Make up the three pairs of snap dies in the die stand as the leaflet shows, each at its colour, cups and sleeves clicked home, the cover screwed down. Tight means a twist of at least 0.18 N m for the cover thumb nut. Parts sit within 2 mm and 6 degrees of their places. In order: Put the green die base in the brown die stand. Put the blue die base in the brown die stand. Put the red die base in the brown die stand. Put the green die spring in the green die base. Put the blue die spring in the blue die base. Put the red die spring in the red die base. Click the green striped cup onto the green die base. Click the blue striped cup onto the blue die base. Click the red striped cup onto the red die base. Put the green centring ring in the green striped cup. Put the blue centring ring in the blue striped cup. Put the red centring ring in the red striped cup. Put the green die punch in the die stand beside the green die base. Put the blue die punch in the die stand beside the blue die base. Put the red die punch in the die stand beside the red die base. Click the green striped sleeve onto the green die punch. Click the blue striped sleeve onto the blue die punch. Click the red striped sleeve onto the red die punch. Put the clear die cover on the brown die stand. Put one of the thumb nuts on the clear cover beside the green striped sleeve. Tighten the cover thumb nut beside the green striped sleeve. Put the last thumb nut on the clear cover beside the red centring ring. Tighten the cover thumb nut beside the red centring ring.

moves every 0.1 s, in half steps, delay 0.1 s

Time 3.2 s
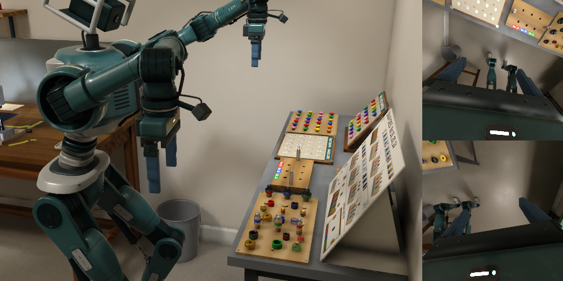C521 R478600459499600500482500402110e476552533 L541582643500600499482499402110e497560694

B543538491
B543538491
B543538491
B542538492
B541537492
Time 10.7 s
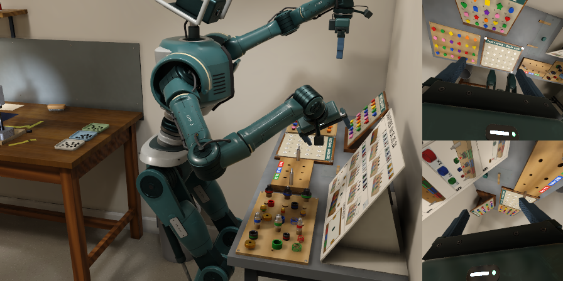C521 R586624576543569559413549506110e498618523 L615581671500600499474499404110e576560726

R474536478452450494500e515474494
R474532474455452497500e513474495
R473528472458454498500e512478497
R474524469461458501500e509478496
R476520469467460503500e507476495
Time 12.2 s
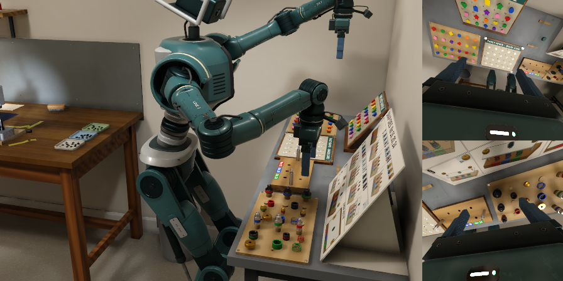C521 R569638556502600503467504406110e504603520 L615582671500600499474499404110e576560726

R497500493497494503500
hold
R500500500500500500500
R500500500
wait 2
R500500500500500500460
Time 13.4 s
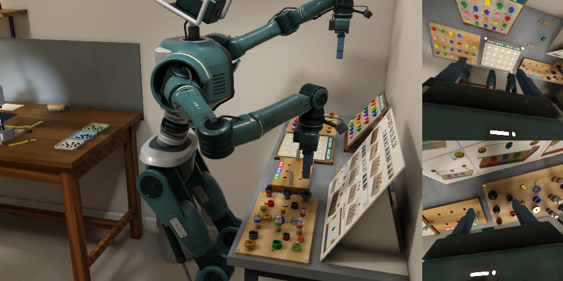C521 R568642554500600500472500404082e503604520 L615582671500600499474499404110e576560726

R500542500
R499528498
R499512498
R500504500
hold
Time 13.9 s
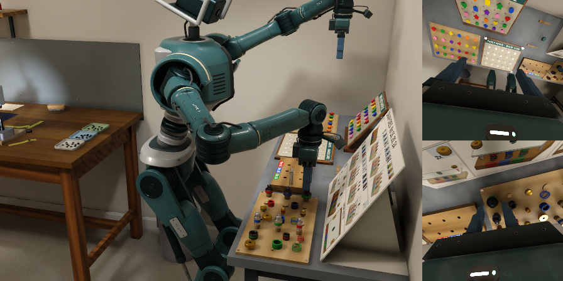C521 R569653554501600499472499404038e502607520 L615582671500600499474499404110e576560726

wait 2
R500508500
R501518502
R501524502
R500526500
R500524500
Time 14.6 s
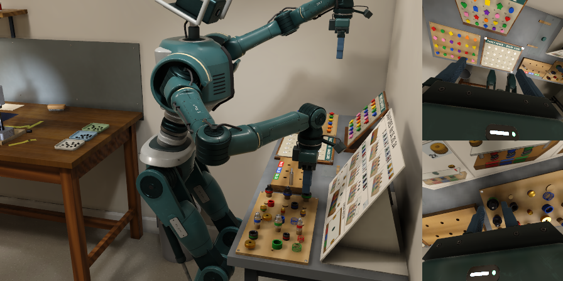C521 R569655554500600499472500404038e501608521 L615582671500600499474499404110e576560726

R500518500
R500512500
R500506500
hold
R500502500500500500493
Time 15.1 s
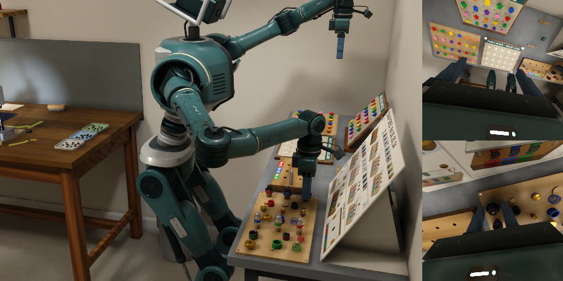C521 R569660554501600499472500404038e501609521 L615582671500600499474499404110e576560726

hold
R500500500498500501493
R500498500500500500493
hold
R500500500
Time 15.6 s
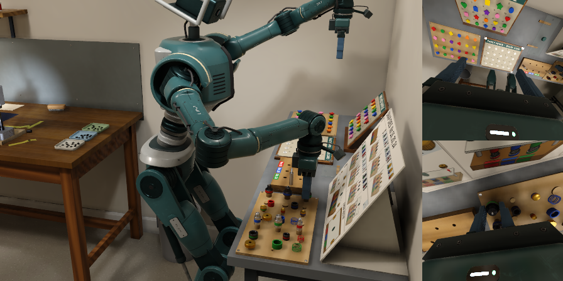C521 R569661554500600499472499404028e501609521 L615582671500600499474499404110e576560726

R500500500500500500493
hold
hold
R500478500
R499452503
R496426517
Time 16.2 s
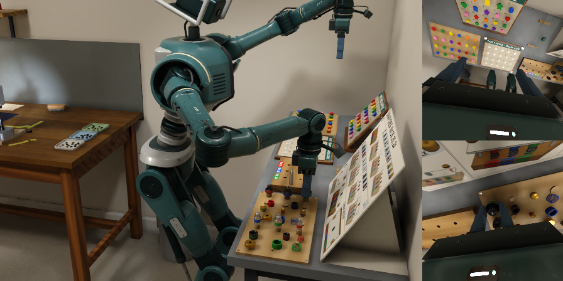C521 R569658554501600499472500404028e501609521 L615582671500600499474499404110e576560726

R488414535
R478424561
R469446582e534472510
R464474592e537468511
R465496594e538478515
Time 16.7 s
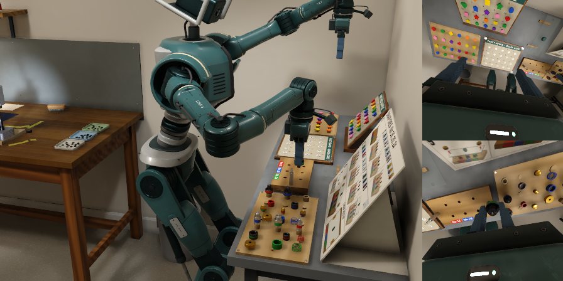C521 R564639569501600499472499404028e507603521 L615581671500600499474499404110e576560726

R469516582501500502500
R477532559
R487550531
R496560510
R498552501
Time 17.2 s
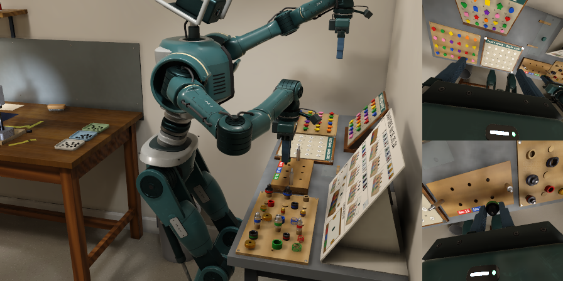C521 R558648585500600499472499404028e514603525 L615582671500600499474499404110e576560726

R500534500
R500516500
hold
R500500500
hold
R500500500
R502506499
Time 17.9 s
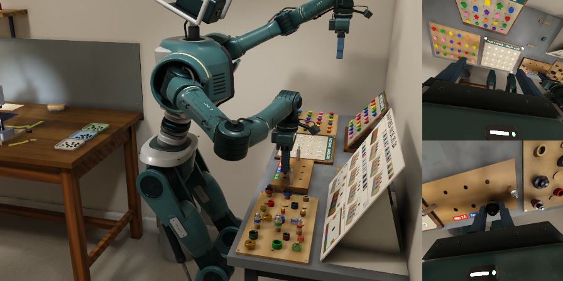C521 R558654585501600499472499404028e513607526 L615582671500600499474499404110e576560726

R502512499
R501512502
R501508502
R500508500
R500508500
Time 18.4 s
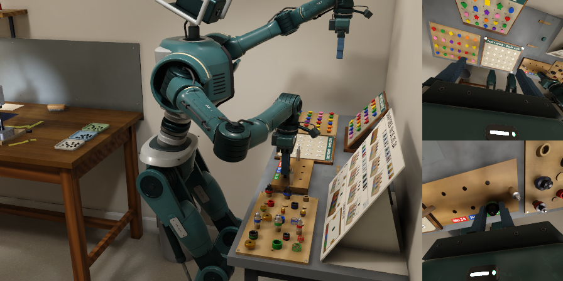C521 R558656586500600499472499404028e513608526 L615582671500600499474499404110e576560726

R500510500
R500512500
R500514500
R500512500
R500508500
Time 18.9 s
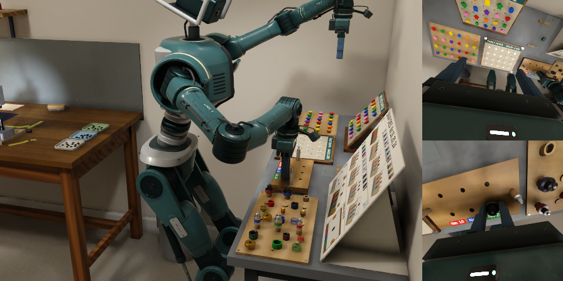C521 R558660585500600499472499404028e513609526 L615582671500600499474499404110e576560726

R500502500
hold
hold
R500502500500500500515
R500502500500500500508
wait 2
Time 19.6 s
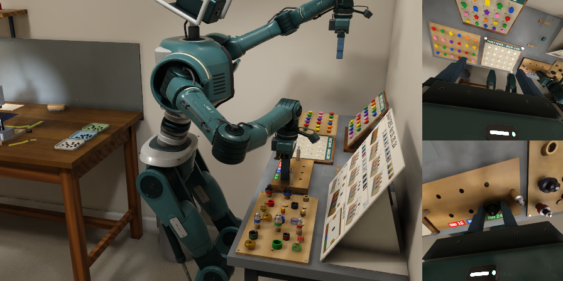C521 R558660585500600499472499404036e512609526 L615582671500600499474499404110e576560726

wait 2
R500480500
R500456500
R502432499
R501418497
R498422486
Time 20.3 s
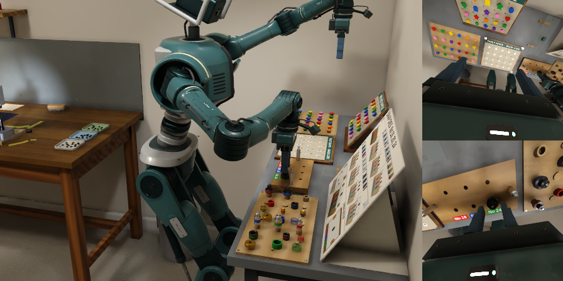C521 R558652585501600499472499404036e514606526 L615582671500600499474499404110e576560726

R498438468
R496464439
R496490415500500500500
R493518410
R494540416
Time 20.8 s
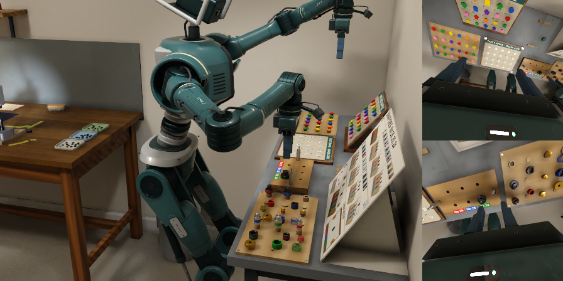C521 R557638573501600499472499404036e506599520 L615582671500600499474499404110e576560726

R498552436
R498554458
R498546479
R499532492
R499516498
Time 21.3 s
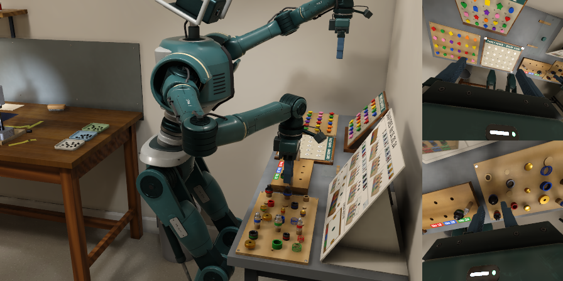C521 R556651558500600499472499404036e493601517 L615582671500600499474499404110e576560726

R500504500
hold
hold
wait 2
R501500502
hold
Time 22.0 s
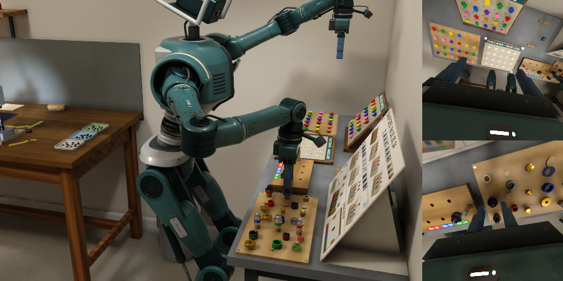C521 R556653558500600499472499404036e493601517 L615582671500600499474499404110e576560726

hold
hold
R500510500
R500518500
R499524498
R500526500
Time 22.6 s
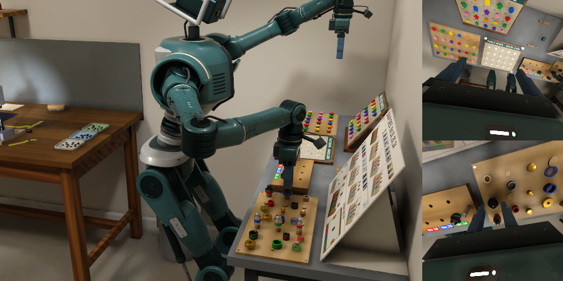C521 R556655558500600499472499404036e493602517 L615582671500600499474499404110e576560726

R500524500
R502520499
R500514500
hold
R500502500
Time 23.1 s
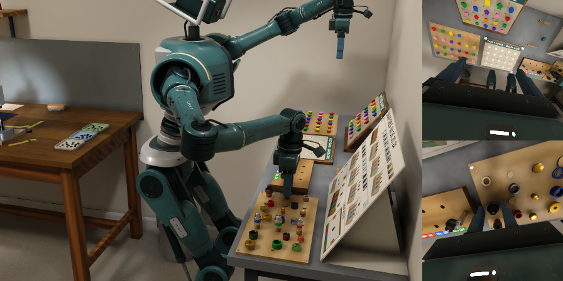C521 R556660558500600499472499404036e493604517 L615582671500600499474499404110e576560726

R499500498500500500493
R500500500
R500500500500500500493
R500500500500500500493
R500500500500500500493
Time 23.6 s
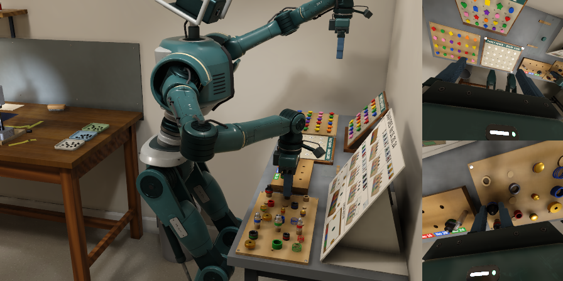C521 R556661558500600499472499404026e493604517 L615582671500600499474499404110e576560726

hold
R500500500500500500493
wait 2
R500478500
R501452502
R503422512
R504406526e529472503
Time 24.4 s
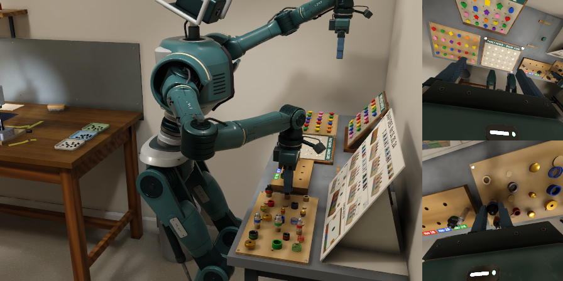C521 R556656558501600499472499404025e493602517 L615582671500600499474499404110e576560726

R507416553e553476513
R510436578
R513468596
R513498605e583500539
R512526603e579500545
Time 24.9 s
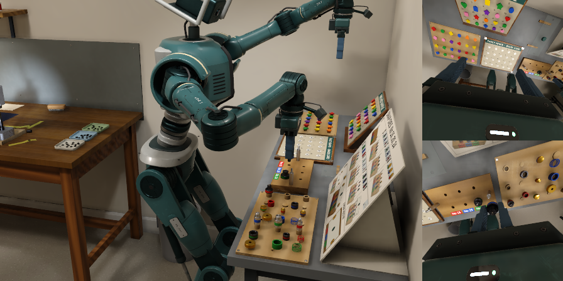C521 R559637574501600499472499404025e508598521 L615582671500600499474499404110e576560726

R512544592e570510549
R508558572e550526542
R505560550e528536532
R504550526e511528517
R502536510
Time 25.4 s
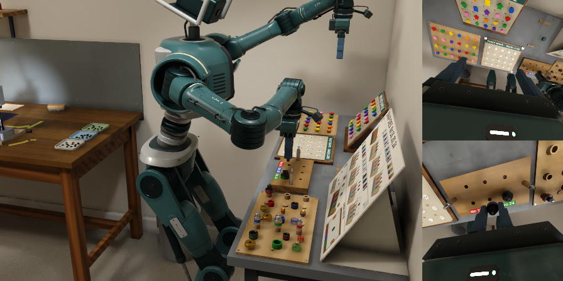C521 R562647595500600499472499404025e524603532 L615582671500600499474499404110e576560726

R500518500
hold
R500498500
hold
R500500500
R500506500
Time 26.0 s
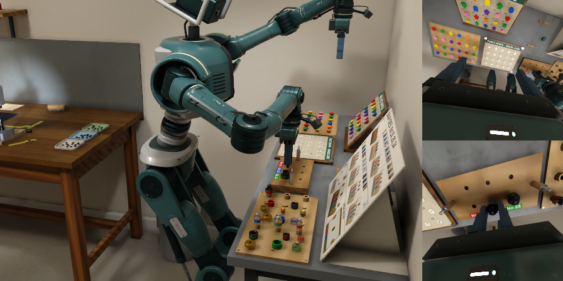C521 R562654597501600499472500404025e524605533 L615582671500600499474499404110e576560726

R500512500
R500512500
R498510501
R498508501
R500508500
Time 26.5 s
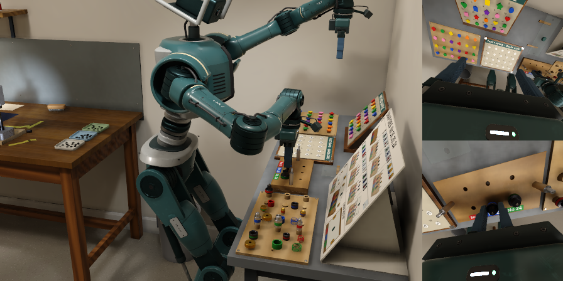C521 R562656597501600499472500404025e524606533 L615582671500600499474499404110e576560726

R500510500
R500512500
R500518500
R500516500
hold
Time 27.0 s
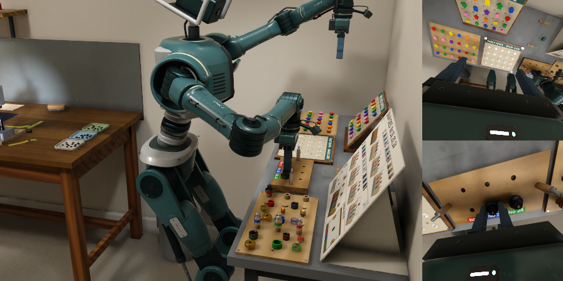C521 R562659597501600499472500404025e524608533 L615582671500600499474499404110e576560726

hold
hold
R500502500500500500514
R500502500500500500508
hold
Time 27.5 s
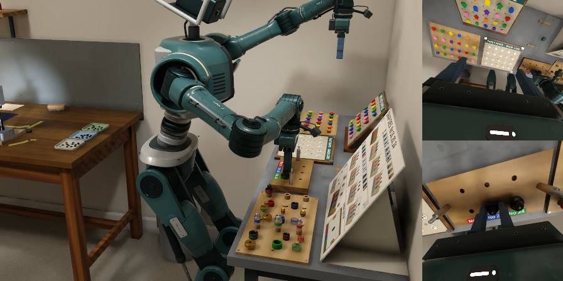C521 R562660597501600499472500404031e523608533 L615582671500600499474499404110e576560726

hold
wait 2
R500478500
R500454500
R500442500
R497442493
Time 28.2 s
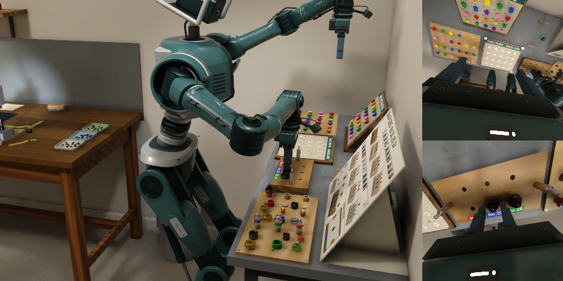C521 R562655597501600500472500404033e524606533 L615582671500600499474499404110e576560726

R485454469
R472468442
R462484423
R455496411
R452506405
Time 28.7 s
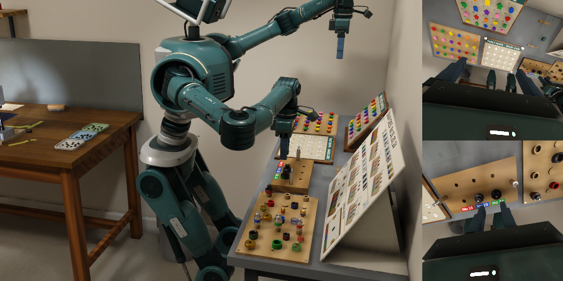C521 R556645586501600499472500404033e514600525 L615582671500600499474499404110e576560726

R453514407500498500500
R458522420
R467528436
R481528460498500501500
R492526481
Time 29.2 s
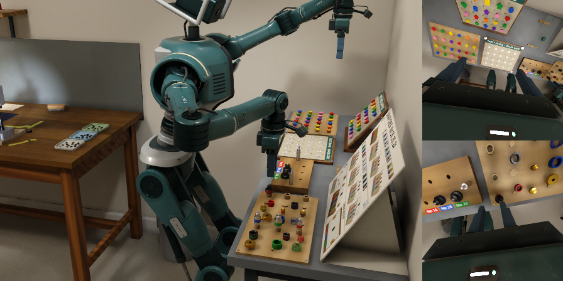C521 R544649564501600500473500404033e487597515 L615581671500600499474499404110e576560726

R498516494
hold
hold
R500508500
R500518500
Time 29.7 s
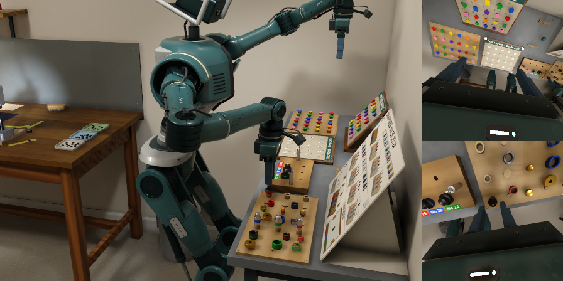C521 R543653562501600499473499404033e484597515 L615582671500600499474499404110e576560726

R500526500
R500526500
R500522500
R500518500
R500512500
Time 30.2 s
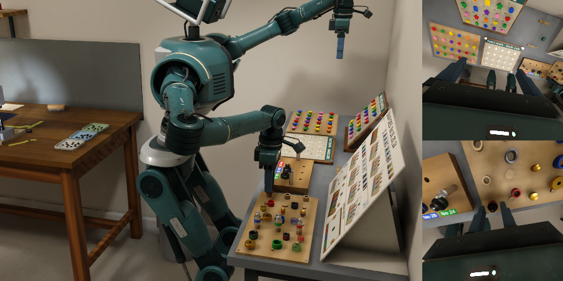C521 R543659562501600499473499404033e484599515 L615582671500600499474499404110e576560726

R500508500
hold
hold
R500500500500500500493
hold
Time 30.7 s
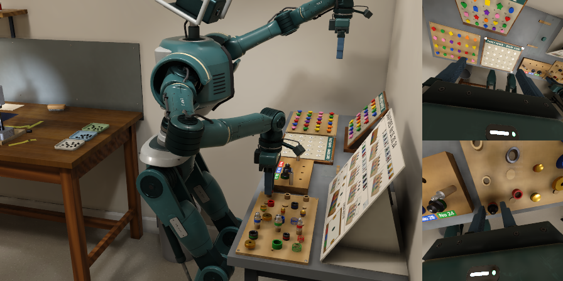C521 R543661562501600499473499404033e484599515 L615582671500600499474499404110e576560726

R500500500500500500493
R500500500500500500493
R500500500500500500493
hold
R500500500500500500493
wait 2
R500480500
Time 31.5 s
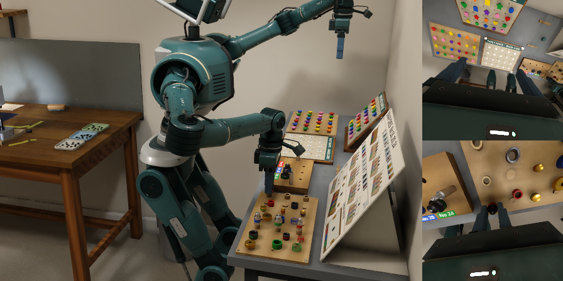C521 R543661562501600499473499404022e484599515 L615582671500600499474499404110e576560726

R502460504
R508446519
R518442538
R527448560e576500516
R534460579e598502527
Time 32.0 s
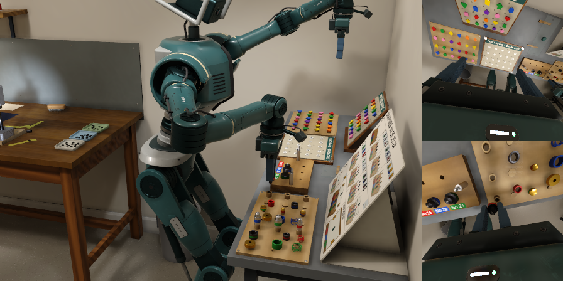C521 R545650566501600499473499404022e489598515 L615581671500600499474499404110e576560726

R540474587e607506538
R541484589
R540492592
R540500592
R539510590
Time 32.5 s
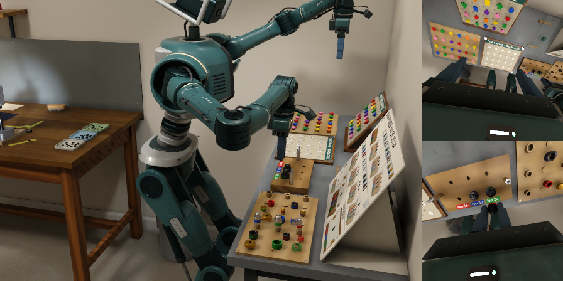C521 R555643586501600499473499404022e517600526 L615582671500600499474499404110e576560726

R537522584
R529534566
R521540545500500500500
R512536525
R504528509
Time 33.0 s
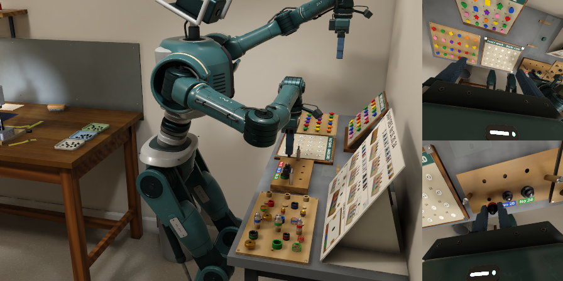C521 R565650608500600499473499404022e533605541 L615582671500600499474499404110e576560726

R501514502
hold
hold
R499508498
R497514499
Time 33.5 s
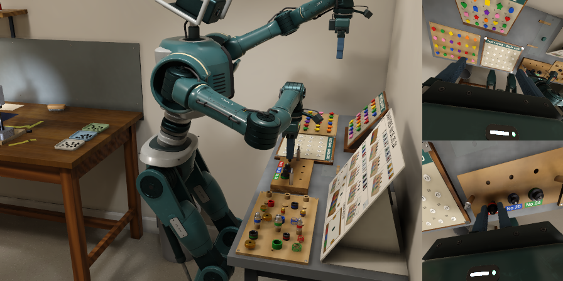C521 R566654610501600499473499404022e534606542 L615582671500600499474499404110e576560726

R500514500
R500508500
R500506500
R500508500
R500510500
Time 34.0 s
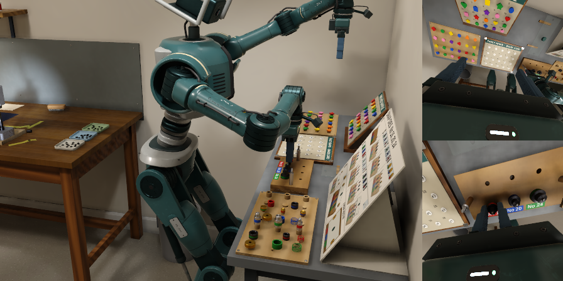C521 R565657609501600499473499404022e533608542 L615582671500600499474499404110e576560726

R500512500
R500514500
R500514500
hold
hold
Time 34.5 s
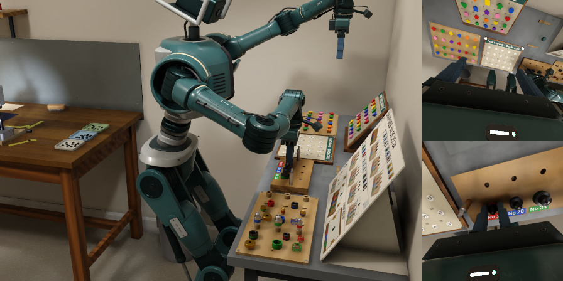C521 R565660609501600499473499404022e533609542 L615582671500600499474499404110e576560726

hold
R500502500502500499514
R500502500502500499508
R500502500500500500500
hold
